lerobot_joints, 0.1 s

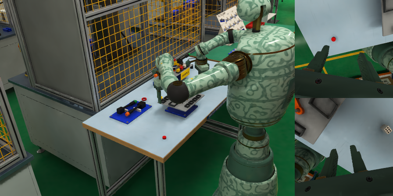R joints 80 29 -89 113 112 -110 67, 386 -89 132, -1 -1 -100, 78 -62 0, 28. L joints 82 74 -76 125 126 -115 60, 369 331 211, 1 1 -100, -48 -88 -1, 62. Torso joints 389. Base. Camera -429 1456 990, 55 -68 -49, -80 -60 -7
{"right_j1.pos": 80.4, "right_j2.pos": 29.5, "right_j3.pos": -88.5, "right_j4.pos": 113.2, "right_j5.pos": 112.1, "right_j6.pos": -109.8, "right_j7.pos": 67.4, "right_grip.pos": 25, "left_j1.pos": 82.3, "left_j2.pos": 73.8, "left_j3.pos": -76.0, "left_j4.pos": 125.0, "left_j5.pos": 125.9, "left_j6.pos": -114.8, "left_j7.pos": 59.9, "left_grip.pos": 56, "t1.pos": 389.2, "forward.pos": 0.0, "left.pos": 0.0, "turn_left.pos": 0.0}

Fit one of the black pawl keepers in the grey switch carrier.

{"right_j1.pos": 77.8, "right_j2.pos": 40.8, "right_j3.pos": -87.2, "right_j4.pos": 117.7, "right_j5.pos": 110.5, "right_j6.pos": -108.7, "right_j7.pos": 60.8, "right_grip.pos": 25, "left_j1.pos": 82.5, "left_j2.pos": 73.7, "left_j3.pos": -76.0, "left_j4.pos": 125.0, "left_j5.pos": 126.1, "left_j6.pos": -115.1, "left_j7.pos": 60.1, "left_grip.pos": 56, "t1.pos": 388.4, "forward.pos": 0.0, "left.pos": 0.1, "turn_left.pos": 0.0}
